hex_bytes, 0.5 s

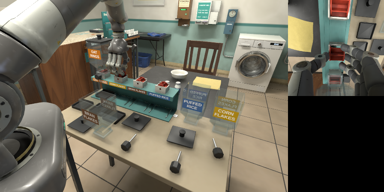R -133 315 874, -1 100 -2, -48 -3 -88, 39, tips 0 -30 176, 30 21 176, 0 33 179, -30 21 176. Base. Camera 512, 0 48 88, 100 0 0

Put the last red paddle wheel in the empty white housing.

8027FE87A800800800D81800800800800800800800800800800800800800800800
